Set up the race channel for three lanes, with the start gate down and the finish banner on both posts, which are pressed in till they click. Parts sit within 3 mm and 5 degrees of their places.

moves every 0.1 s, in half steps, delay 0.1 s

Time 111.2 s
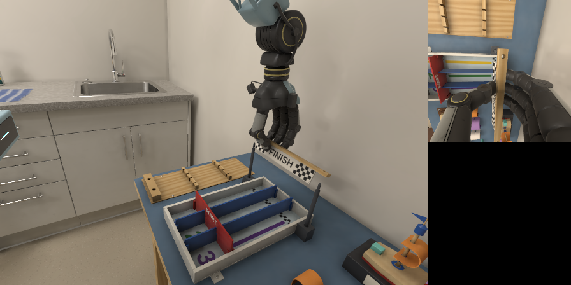C525 R546561382511599505587488548006t500485674i530514677m500514678r470515677e451426341

hold
R500504500
R498520500501500496500
R496536499501498494500
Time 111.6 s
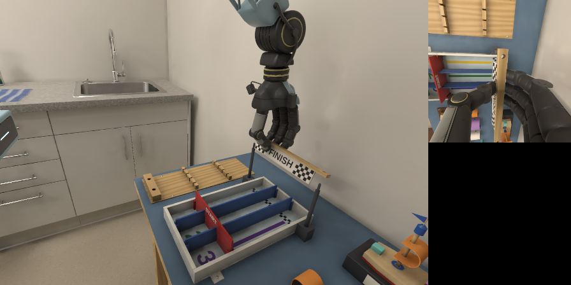C525 R546562381511599505587488548006t500485674i530514677m500514678r470515677e451426341

R496540499
R500532500
R500528500
R500528500t500519491r500487495
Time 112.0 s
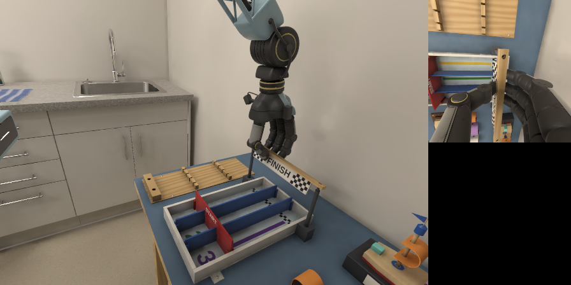C525 R546569381514599505586485548006t500486674i530514677m500514678r470515677e453428342

R500524500
R500520500
R500510500
hold
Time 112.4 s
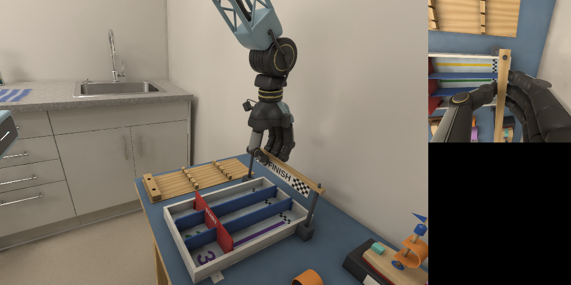C525 R546574381514599505586485548000t500490672i530511677m500511677r470511676e455430343

Rt500514494i500489495m500489496r500490496
hold
Rt500511496i500492497m500491497r500493498
Rt500504498i500497499m500497499r500498499
R500498500t500500499i500501500m500501500r500501500
hold
Rt500499500i500501500m500501500r500501500
Ri500501500
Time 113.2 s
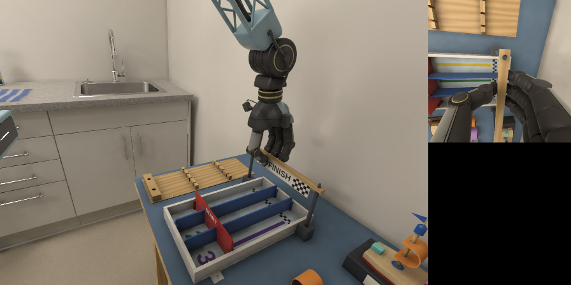C525 R546574381514599505586485548002t500488673i530513677m500512677r470513677e455430343

Rt500497500i500503500m500503500r500503500
Rt500491501i500508500m500509500r500507500
Rt500486502i500509500m500510500r500509500
Rt500489502i500508501r500508501
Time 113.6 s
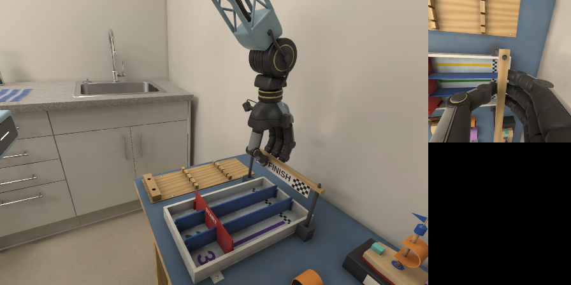C525 R546574381514599505586485548008t500485673i530516677m500516677r470516677e455430343

R498492500t500494502m500504501
R498474500
R496450497
R493422495
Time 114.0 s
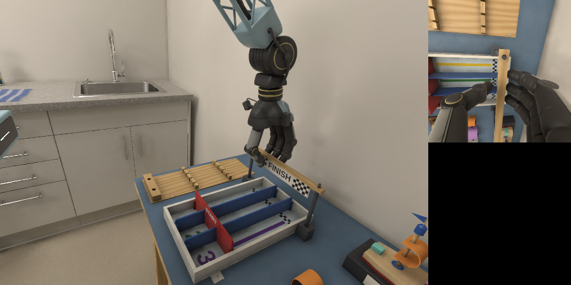C525 R546572381514599505586485548026t500474676i530523678m500523678r470523678e454429342

R487404492
R487402494
R489420494t500499500
R495452495
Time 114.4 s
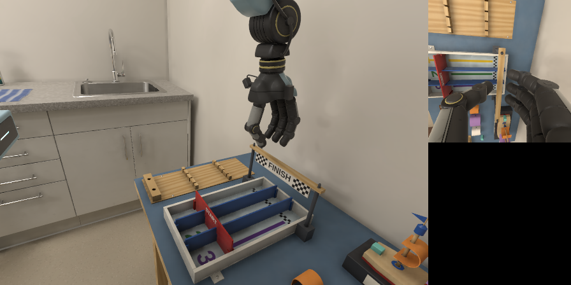C525 R544554380514599506586485548026t500474676i530523678m500524678r470523678e445421339

R496476497
hold
hold
hold
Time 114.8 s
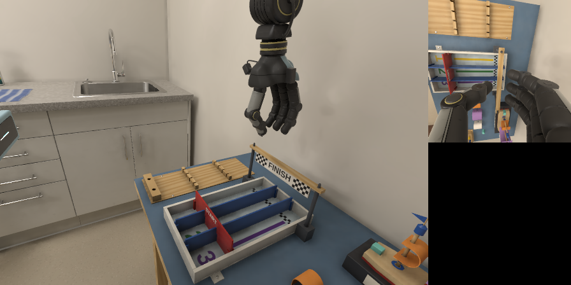C525 R543547380514599506586485548027t500473676i530523678m500524678r470523678e442418338

hold
hold
hold
hold
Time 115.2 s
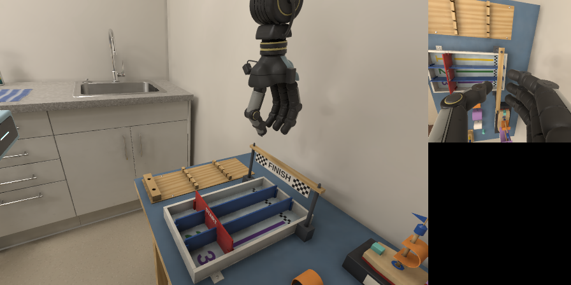C525 R543547380514599505586485548027t500473676i530523678m500524678r470523678e442418338

hold
hold
hold
hold
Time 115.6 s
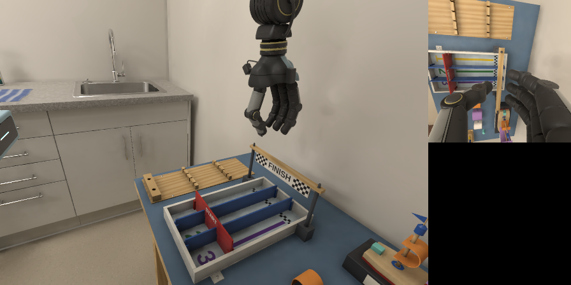C525 R543547380514599505586485548027t500473676i530523678m500524678r470523678e442418338

done
